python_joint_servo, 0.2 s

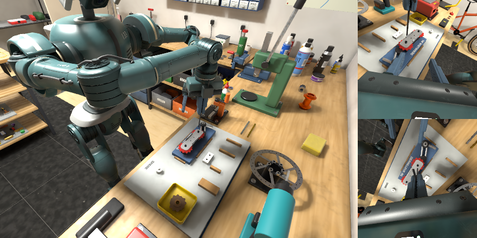R joints 98 0 -89 74 -82 93 -61, 457 74 174, 1 0 -100, 71 71 0, 3. L joints 56 78 -80 129 -71 20 -44, 385 139 100, 34 -81 -47, -92 -39 0, 60. Torso joints 446. Base. Camera 678 -404 557, -42 65 -64, 82 57 3
right.servo_j([1.717, -0.003, -1.561, 1.294, -1.439, 1.622, -1.059])
right.gripper.move(0.003)
left.servo_j([0.980, 1.356, -1.395, 2.246, -1.235, 0.348, -0.776])
left.gripper.move(0.060)
torso.move(0.446)
base.move(0.000, 0.000, 0.000)

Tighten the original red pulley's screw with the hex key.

right.servo_j([1.704, -0.003, -1.543, 1.294, -1.457, 1.632, -1.553])
right.gripper.move(0.000)
